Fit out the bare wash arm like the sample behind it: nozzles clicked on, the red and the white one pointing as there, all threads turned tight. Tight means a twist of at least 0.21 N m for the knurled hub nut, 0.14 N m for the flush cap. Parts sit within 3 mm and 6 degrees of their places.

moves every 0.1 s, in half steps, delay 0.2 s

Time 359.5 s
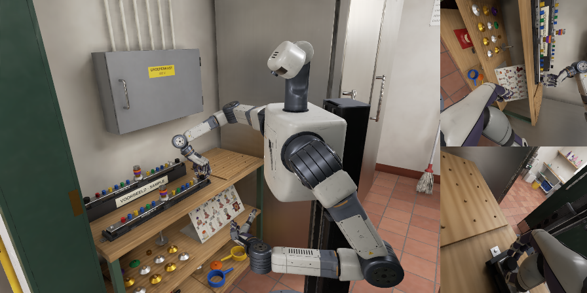C520 R469653564500600500599500487023t514524624i524563625m506563625r490540565l479538559e513576589 L514652465523474594566434465096t515512623i521394624m504394625r487393622l472396602e600641392

R498500501500506500500t501511498i499496499m500495498r500500499l500501499
R498500501500514500500t502522494i498492497m499489495r500500497l501500497
R500500500500522500500m499489495l501500497
R500500500500526500500t503520494i498490496m499488495r500500497l501500497
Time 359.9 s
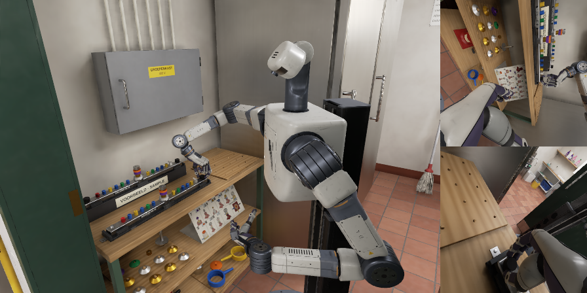C520 R469653564500600500599500484020t514526624i524561625m507562625r490540566l479539559e513576589 L514652465523474594566434465096t515512623i521394624m504394625r487393622l472396602e600641392

R502498499500528500500r500500497l500500497
R500498500500528500500t504521494m499487495r500500497
R500498500500528500500t505524492i498490496m499486494r500500497l500500498
R499498498498528501500t507527491i498489496m499484493r500500497l500501498
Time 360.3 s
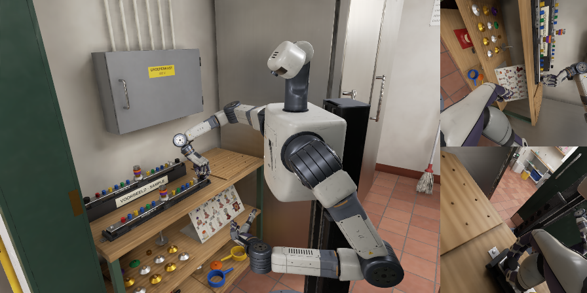C520 R469653564500600500594500466018t512527624i523560625m506562625r490540561l479539555e515576590 L514652465523475594566434466096t515512623i521394624m504394625r487393622l472396602e600641392

R499498498498526501500t509528490i498488496m499483492l500501498
R499498498500520500500t511527490r500501498l500501498
R499498498500516500500t512528490
R500500500500498500500
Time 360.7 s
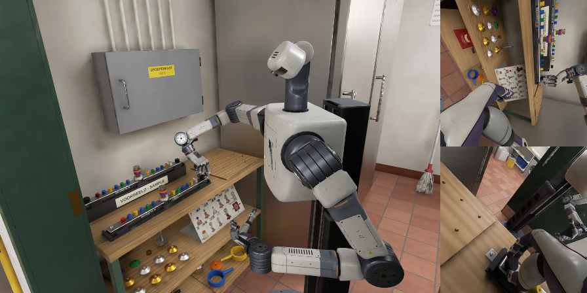C520 R469653564500600500586500450017t509528623i523558624m505563626r490540558l479540553e517576591 L514652465523475594566434466096t515512623i521394624m504394625r487393622l472396602e600641392

R500500500t513527490r499501499l500501499
hold
R500500500500500500500
Rr500501499l500501499
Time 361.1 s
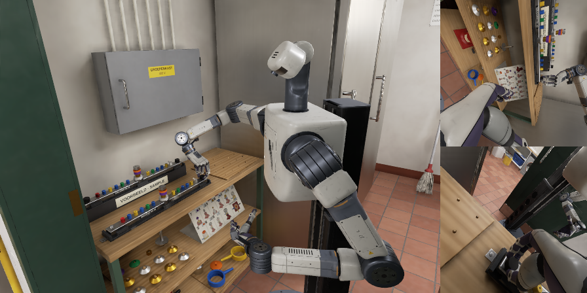C520 R469654564500600500587500450017t511528623i524558625m505562625r490541557l478541551e517576591 L514652465523474594566434465096t515512623i521394624m504394625r487393622l472396602e600641392

R500498500500498500500t508520494i498492497m501488495
R497496499500490500500t498506499i500499500m501497499l500500501
R496496497500482500500t495498499i500502500m500502500r500499501l500499501
R496496497501480502500t495497499i500504500m499504500
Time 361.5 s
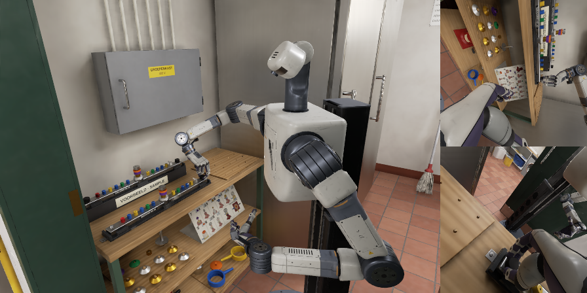C520 R469654564500600500588500452016t517528624i523558624m505562625r490542556l478542551e517577591 L514652465523474594566434466096t515512623i521394624m504394625r487393622l472396602e600641392

R498494496500484500500t496495500i500506500m499506500
R499486498t499483500i501521500m500519500r500499502l500500501
R500476500t502483501i500527500m501519500r500499506l501498506
R501462502t502489501i500517500
